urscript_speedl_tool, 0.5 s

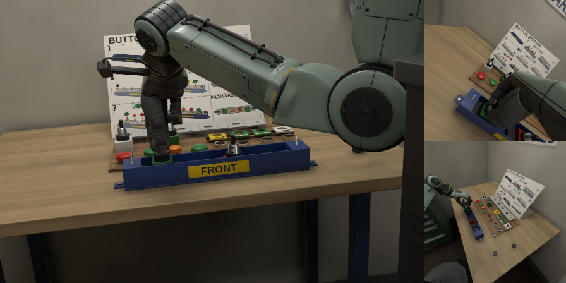R -120 259 856, -1 100 4, -15 -4 99, 12, tips 20 39 148, 31 70 150, 9 71 150, -13 51 67. Base. Camera 331, -2 29 96, 100 7 0

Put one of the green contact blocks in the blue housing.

speedl(in_tool([-0.001, -0.001, 0.023, 0.00, 0.00, 0.00]), a=5)
rq_move(255)
set_thumb([0.000, 0.000, 0.000])
set_index([0.000, 0.000, 0.000])
set_middle([0.000, 0.000, 0.000])
set_ring([0.000, 0.000, 0.000])
set_base([0.000, 0.000, 0.000])
